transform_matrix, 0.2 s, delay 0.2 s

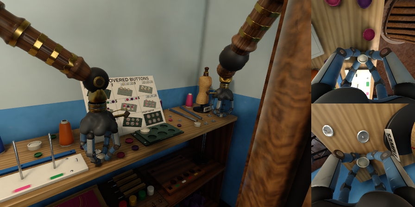R 626 -616 21, 0 0 -100, 42 -91 0, 38, tips 0 -29 179, 29 0 179, 0 28 179, -29 0 179. L 454 205 22, 0 0 -100, -59 -81 0, 31, tips 0 24 179, 26 0 179, 0 -26 179, -25 0 179. Base. Camera -100 281 392, 84 -45 -29, -46 -89 4
right matrix: 0.907 0.422 -0.001 0.626 0.422 -0.907 -0.002 -0.616 -0.001 0.001 -1.000 0.021; gripper: 0.038; thumb: 0.000 -0.029 0.179; index: 0.029 0.000 0.179; middle: 0.000 0.028 0.179; ring: -0.029 0.000 0.179
left matrix: 0.809 -0.588 0.001 0.454 -0.588 -0.809 -0.002 0.205 0.002 0.001 -1.000 0.022; gripper: 0.031; thumb: 0.000 0.024 0.179; index: 0.026 0.000 0.179; middle: 0.000 -0.026 0.179; ring: -0.025 0.000 0.179
base: 0.000 0.000 0.000

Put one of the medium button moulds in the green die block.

right matrix: 0.895 0.445 0.000 0.624 0.445 -0.895 -0.002 -0.593 -0.001 0.002 -1.000 0.047; gripper: 0.023; thumb: 0.000 -0.027 0.177; index: 0.025 0.000 0.177; middle: 0.000 0.024 0.177; ring: -0.025 0.000 0.177
left matrix: 0.809 -0.588 0.001 0.454 -0.588 -0.809 -0.001 0.205 0.001 0.001 -1.000 0.022; gripper: 0.016; thumb: 0.000 0.022 0.177; index: 0.022 -0.001 0.177; middle: 0.000 -0.023 0.177; ring: -0.022 0.001 0.178
